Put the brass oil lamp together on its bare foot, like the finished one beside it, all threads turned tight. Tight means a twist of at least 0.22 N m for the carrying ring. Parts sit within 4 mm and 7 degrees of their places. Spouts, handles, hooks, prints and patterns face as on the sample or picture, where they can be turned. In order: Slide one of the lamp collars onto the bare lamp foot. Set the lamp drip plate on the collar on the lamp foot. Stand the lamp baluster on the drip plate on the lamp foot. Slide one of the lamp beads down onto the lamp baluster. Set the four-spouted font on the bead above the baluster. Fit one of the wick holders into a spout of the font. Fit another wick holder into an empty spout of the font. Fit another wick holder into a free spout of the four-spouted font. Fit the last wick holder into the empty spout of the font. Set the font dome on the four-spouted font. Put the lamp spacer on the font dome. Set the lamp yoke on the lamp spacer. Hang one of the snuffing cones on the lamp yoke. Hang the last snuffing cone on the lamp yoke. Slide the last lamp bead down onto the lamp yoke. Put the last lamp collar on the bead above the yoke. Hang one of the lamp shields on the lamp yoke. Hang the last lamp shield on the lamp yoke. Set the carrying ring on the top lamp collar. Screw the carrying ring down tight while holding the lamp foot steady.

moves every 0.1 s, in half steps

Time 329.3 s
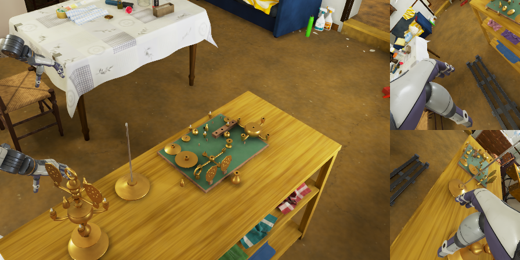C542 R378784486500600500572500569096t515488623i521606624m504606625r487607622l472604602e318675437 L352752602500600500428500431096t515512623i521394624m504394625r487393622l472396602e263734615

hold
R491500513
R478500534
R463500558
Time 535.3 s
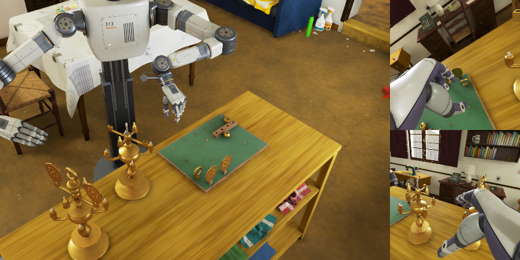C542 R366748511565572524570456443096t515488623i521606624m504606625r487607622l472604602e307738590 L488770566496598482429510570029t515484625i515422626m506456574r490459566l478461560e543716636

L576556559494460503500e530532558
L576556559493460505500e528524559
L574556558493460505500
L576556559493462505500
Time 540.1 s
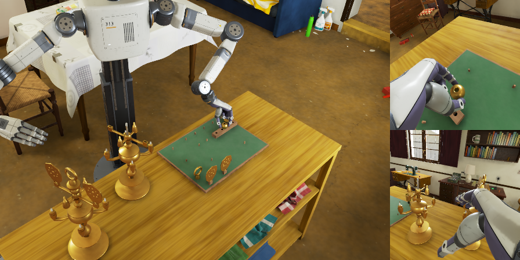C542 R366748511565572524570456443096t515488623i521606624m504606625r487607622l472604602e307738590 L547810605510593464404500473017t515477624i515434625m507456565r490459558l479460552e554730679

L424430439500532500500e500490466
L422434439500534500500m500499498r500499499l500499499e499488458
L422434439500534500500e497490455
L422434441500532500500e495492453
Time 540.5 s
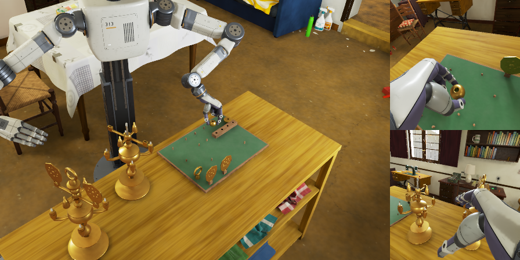C542 R366748511565572524570456443096t515488623i521606624m504606625r487607622l472604602e307738590 L531797593502593463400500496017t515477624i515434625m507455563r490458557l478459551e554728672

L422434439500534500500i502512497r500499499l500499499e494488449
L422436439498534500500e492488447
L422436439500534500500e488486442
L424436439500532500500e486486442
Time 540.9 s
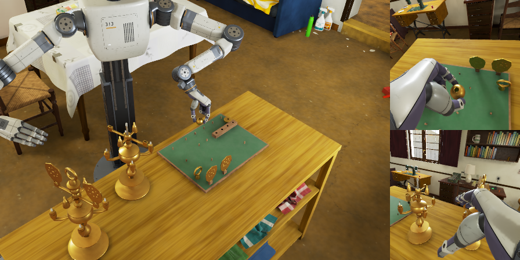C542 R366748511565573524570456443096t515488623i521606624m504606625r487607622l472604602e307738590 L515784580493593464402500519017t515477624i515434626m507455563r490457556l478458551e552725661

L424434439500532500500e485482440
L422434439500532502500e483480440
L422434439500534502500e477476437
L422434439498534500500e477472439
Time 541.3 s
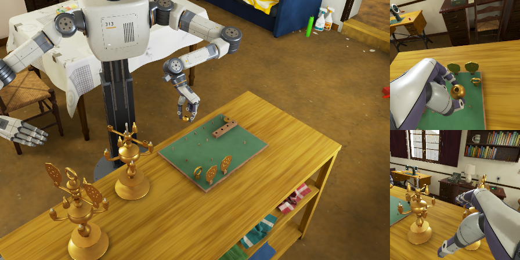C542 R366748511565573524570456443096t515488623i521606624m504606625r487607622l472604602e307738590 L500771568485593466409500541017t515477624i515434626m507455563r490457556l478458551e549721648

L422434439498534500500e473470439
L422434439500532500500e472470441
L424434437500532500500e466468440
L424436439500532500500
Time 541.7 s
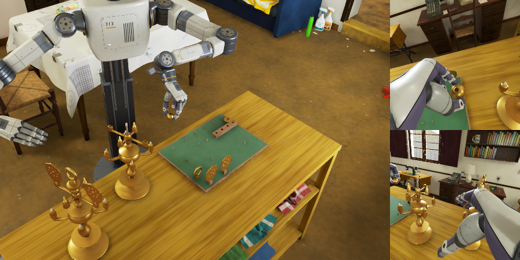C542 R366748511565573524570456443096t515488623i521606624m504606625r487607622l472604602e307738590 L484758556478593470420500560017t515477624i515434626m507455563r490457556l478458551e543715636

L422434439498534502500
L422434439500534502500
L422434439500534500500e456464447
L420434437498532500500e452464446
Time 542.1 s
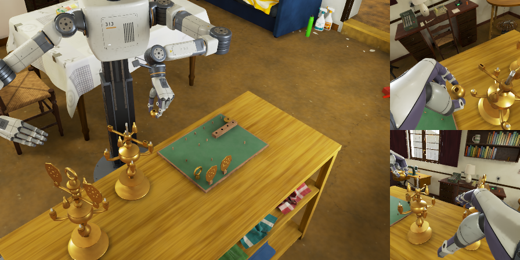C542 R366748511565573524570456443096t515488623i521606624m504606625r487607622l472604602e307738590 L468745544471593477436500577017t515477624i515434626m507455563r490457556l478458551e535710625

L418438437498532500500e443466447
L418454437500526500500e441478449
L417470434500520500500e433484448
L428490444500514502500e437496455
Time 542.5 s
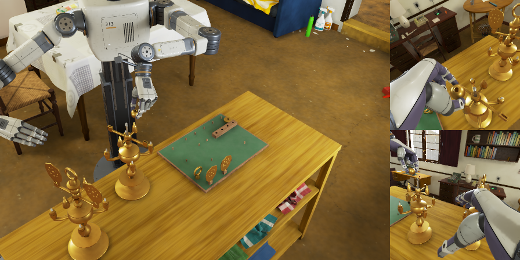C542 R366748511565573524570456443096t515488623i521606624m504606625r487607622l472604602e307738590 L452737531468593482450500587017t515477624i515434626m507455563r490457556l478458551e522704614

L444500458e451500468
L468506476
L487502491
hold
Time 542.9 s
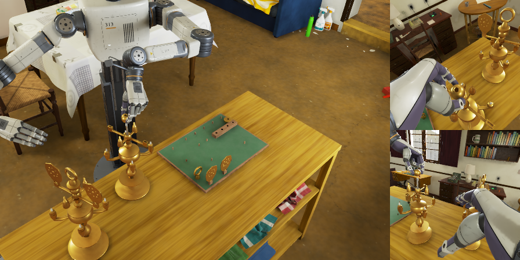C542 R366748511565572524570456443096t515488623i521606624m504606625r487607622l472604602e307738590 L446738526467593482452499588017t515477624i515434626m507455563r490457556l478458551e514704609

L504500502498500500500
hold
L500500500
hold
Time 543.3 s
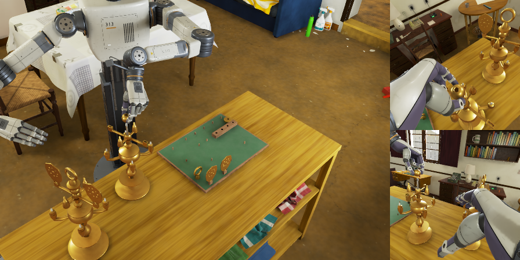C542 R366748511565572524570456443096t515488623i521606624m504606625r487607622l472604602e307738590 L446738526467593482452500588017t515477624i515434626m507455563r490457556l478458551e515704609

hold
L500502500502500500500
L500506500506500501500
L498512500508500501500
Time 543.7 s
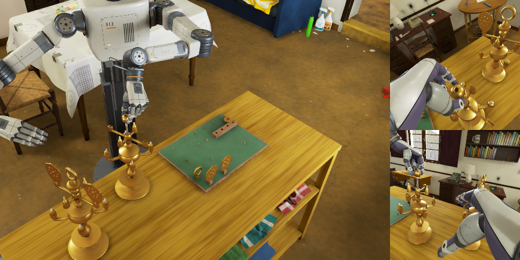C542 R366748511565572524570456443096t515488623i521606624m504606625r487607622l472604602e307738590 L446739526467593484452498588017t515477624i515434626m507455563r490457556l478458551e514705609

L498514500
L500516500
L500516500
L500524502
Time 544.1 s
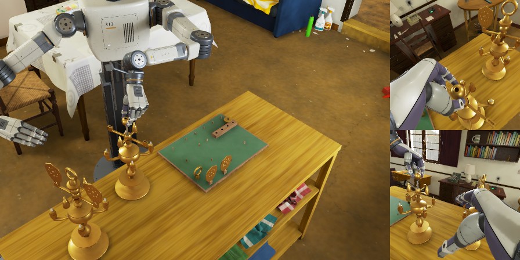C542 R366748511565572524570456443096t515488623i521606624m504606625r487607622l472604602e307738590 L446742526467593485452497588017t515477624i515434626m507455563r490457556l478458551e514706609

L500536502
L500548500
L500550498
L500544500e502518502
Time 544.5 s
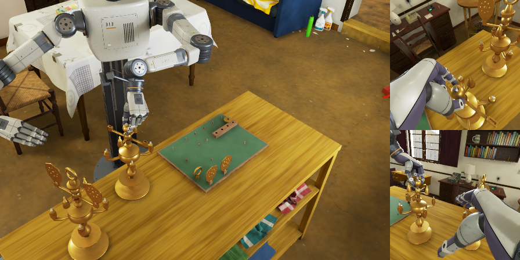C542 R366748511565572524570456443096t515488623i521606624m504606625r487607622l472604602e307738590 L446751526467593485452497588017t515477624i515434626m507455563r490457556l478458551e514711609

L500528500
L500514500
hold
L500500500
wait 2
Lt502491498i501509498
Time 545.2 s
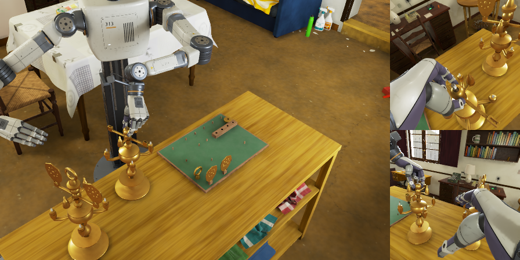C542 R366748511565572524570456443096t515488623i521606624m504606625r487607622l472604602e307738590 L446754526467593485452497588017t515477624i515434626m507455563r490457556l478458551e514713609

L500498500t500497500i500503500
Lt500501500i500499500
Lt499503500i500497500
Lt500505500i500494500m500500501
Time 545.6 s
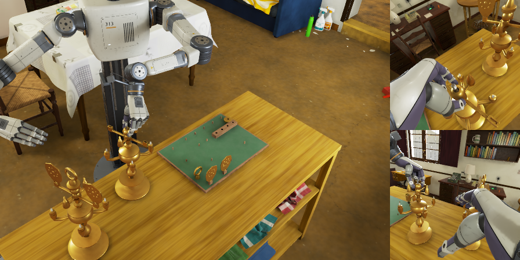C542 R366748511565572524570456443096t515488623i521606624m504606625r487607622l472604602e307738590 L446754526467593485452497588020t515479625i515432626m507455563r490457556l478458551e514713609

Lt500507500i500491500m500501505r500503503l500501501
Lt500502500i500494500m500502507r500502506l501502505
Lm500501507r500501505l501503505
Lm500500506r500500503l501501505
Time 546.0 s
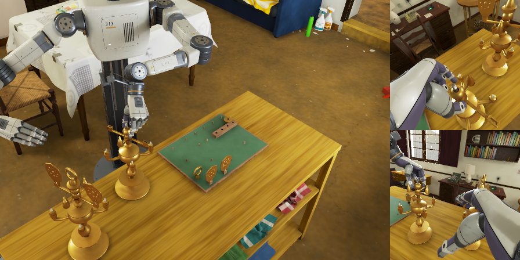C542 R366748511565572524570456443096t515488623i521606624m504606625r487607622l472604602e307738590 L446754526467593485452497588028t515483625i515424626m507457569r490460560l478460554e514713609

L504488502t500506500i500494500r500500502l500500504
L509468505t500506500r500500502
L523448515500498500500r500500502
L537438530500494500500m500500501r500500502l500500501
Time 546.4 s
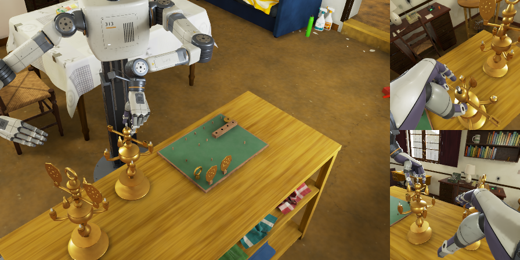C542 R366748511565572524570456443096t515488623i521606624m504606625r487607622l472604602e307738590 L447749528467593485452497587035t515488625i515419626m507456574r490460564l478461559e516710610

L551460550498488500500r500500502e553476534
Re500500498 L561500565498482500500r500500502e562496543
L568540576498476500500e565520551
L570552578498476502500e564528557
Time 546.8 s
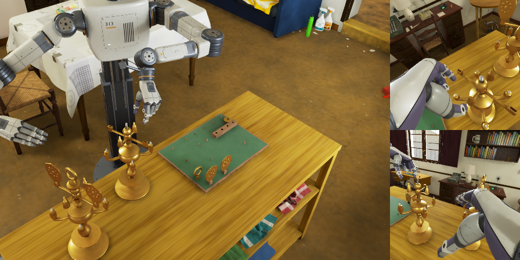C542 R366748511565572524570456443096t515488623i521606624m504606625r487607622l472604602e307738590 L459746539469593480442498581036t515489625i515418626m507456574r490460566l478461559e527709618

L570554578500476502500
L570554580500476500500
L568552578498476500500
L568554578498474500500e547524564
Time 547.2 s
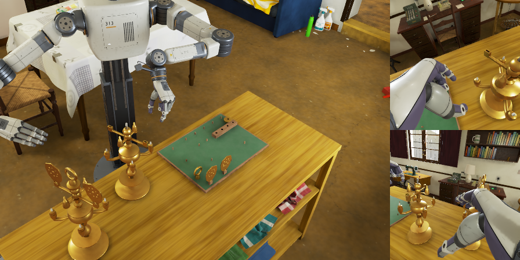C542 R366748511565572524570456443096t515488623i521606624m504606625r487607622l472604602e307738590 L473757555472592473429499571036t515489625i515418626m507456574r490460566l478461559e539715631

L568554578500474500500
L568552578500476500500
L568552578498476500500
L568552578498476500500
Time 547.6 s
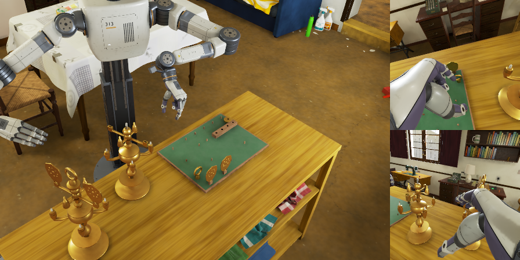C542 R366748511565572524570456443096t515488623i521606624m504606625r487607622l472604602e307738590 L487767570477592468418500557036t515489625i515418626m507456574r490460566l478461559e547720645

L568552578498476500500e531516580
L568552576498476500500e527510581
L568552576498476500500e523512585
L568552578498474500500e522510589
